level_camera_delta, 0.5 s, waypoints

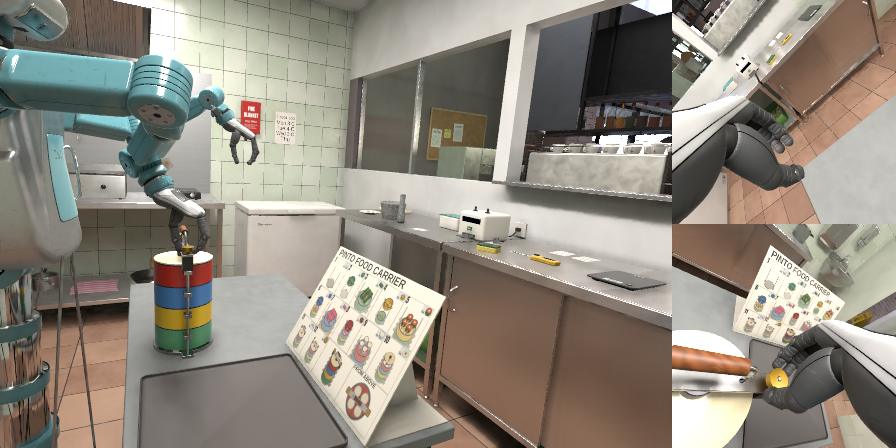R -334 223 903, 0 100 0, 100 0 -10, 26, tips 16 26 125, 24 66 125, 6 68 126. L -314 22 1357, 0 100 0, -90 0 -44, 28, tips 15 -25 125, 21 -68 126, 4 -69 125. Base. Camera 1279, 1 16 99, 100 -6 0

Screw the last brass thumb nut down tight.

R499499500500373501498t499501500i499498500m500497500 L500500500500500500501t500500500i500500500m500500500 B500500500
